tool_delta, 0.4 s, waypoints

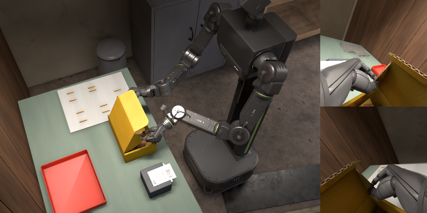R -131 1374 1000, -66 36 -66, -71 0 71, 0, tips 13 34 103, 14 47 105, 6 38 52, -9 35 47, -18 35 43. L -47 1375 804, -94 35 -2, -2 0 100, 0, tips 13 -33 104, 14 -46 105, 5 -37 53, -9 -35 47, -18 -35 43. Base. Camera 1547, 2 82 58, 100 -3 0

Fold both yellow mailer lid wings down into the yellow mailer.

R440493494505500498501t500509497i501488495m500500501r500500500l500500500 L439507494495499502500t501490496i502513495m500500500r500500500l501501501 B501501499
